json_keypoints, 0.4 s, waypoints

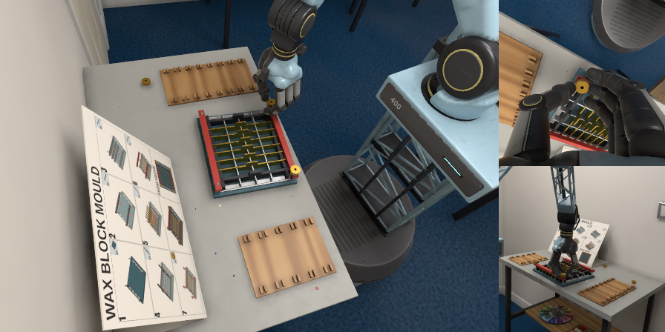R 397 -277 873, 0 0 -100, -27 96 0, 21, tips 0 -23 175, 30 16 176, 0 22 178, -30 15 176. Camera 836 243 1610, -32 -40 -86, -88 46 11
{"arm": {"points": [396.6, -276.5, 993.0, 402.3, -296.3, 873.0, 391.1, -256.8, 873.0], "thumb": [0.0, -22.8, 175.1], "index": [30.3, 16.0, 175.8], "middle": [0.0, 21.6, 177.7], "ring": [-30.3, 15.4, 175.8]}}

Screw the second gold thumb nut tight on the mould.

{"arm": {"points": [395.2, -275.2, 992.8, 389.2, -286.3, 872.7, 401.0, -263.1, 872.8], "thumb": [0.0, -11.7, 171.1], "index": [30.3, 15.9, 175.7], "middle": [0.0, 13.9, 175.4], "ring": [-30.3, 16.0, 176.2]}}
